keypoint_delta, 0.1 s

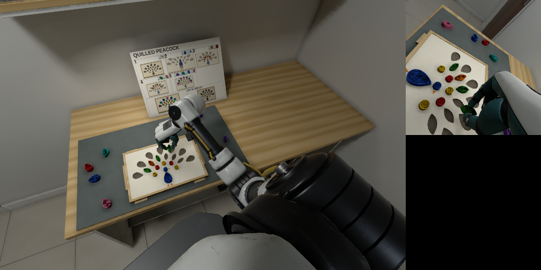R -131 633 417, 0 100 0, -99 0 -17, 4, tips 15 32 124, 16 58 126, 7 44 69, -10 41 61, -21 40 56. Base. Head -40 52. Camera 700, 1 80 60, 100 -1 0

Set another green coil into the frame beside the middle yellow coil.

R486513486496501498505501501t500505499i500495499m500500500r500500500l500500500 B500500500
